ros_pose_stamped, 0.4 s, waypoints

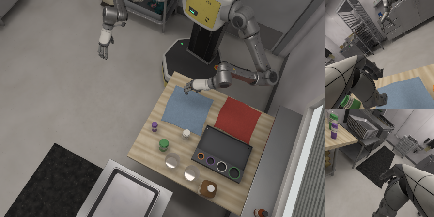R 604 -340 211, 0 0 -100, 96 27 0, 104, tips 9 -10 133, 25 112 135, 6 113 135, -11 113 131. L 499 243 214, 10 -13 -99, -56 81 -17, 45, tips 14 -23 133, 25 -83 135, 6 -85 135, -11 -86 131. Base. Camera 1165 459 1578, -31 -19 -93, -62 79 4
right_pose: {position: {x: 0.6039, y: -0.3404, z: 0.2106}, orientation: {x: 0.604, y: 0.797, z: 0.002, w: 0.000}}
right_gripper: {position: 0.1037}
right_thumb: {thumb_x: 0.0087, thumb_y: -0.0101, thumb_z: 0.1330}
right_index: {index_x: 0.0249, index_y: 0.1124, index_z: 0.1349}
right_middle: {middle_x: 0.0065, middle_y: 0.1128, middle_z: 0.1353}
right_ring: {ring_x: -0.0114, ring_y: 0.1132, ring_z: 0.1313}
left_pose: {position: {x: 0.4990, y: 0.2428, z: 0.2138}, orientation: {x: -0.298, y: 0.951, z: -0.079, w: 0.027}}
left_gripper: {position: 0.0454}
left_thumb: {thumb_x: 0.0141, thumb_y: -0.0228, thumb_z: 0.1334}
left_index: {index_x: 0.0245, index_y: -0.0835, index_z: 0.1351}
left_middle: {middle_x: 0.0064, middle_y: -0.0854, middle_z: 0.1352}
left_ring: {ring_x: -0.0112, ring_y: -0.0861, ring_z: 0.1313}
base: {forward: 0.0000, left: 0.0000, turn_left: 0.000}

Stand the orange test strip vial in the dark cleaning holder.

right_pose: {position: {x: 0.6038, y: -0.3403, z: 0.2106}, orientation: {x: 0.604, y: 0.797, z: 0.001, w: 0.000}}
right_thumb: {thumb_x: 0.0088, thumb_y: -0.0099, thumb_z: 0.1331}
right_index: {index_x: 0.0249, index_y: 0.1122, index_z: 0.1349}
right_middle: {middle_x: 0.0065, middle_y: 0.1127, middle_z: 0.1354}
right_ring: {ring_x: -0.0114, ring_y: 0.1130, ring_z: 0.1314}
left_pose: {position: {x: 0.3912, y: 0.1893, z: 0.1126}, orientation: {x: -0.100, y: 0.988, z: -0.119, w: 0.013}}
left_gripper: {position: 0.0532}
left_thumb: {thumb_x: 0.0130, thumb_y: -0.0154, thumb_z: 0.1340}
left_index: {index_x: 0.0247, index_y: -0.0857, index_z: 0.1357}
left_middle: {middle_x: 0.0064, middle_y: -0.0853, middle_z: 0.1354}
left_ring: {ring_x: -0.0113, ring_y: -0.0859, ring_z: 0.1313}
base: {forward: -0.0001, left: 0.0002, turn_left: 0.000}
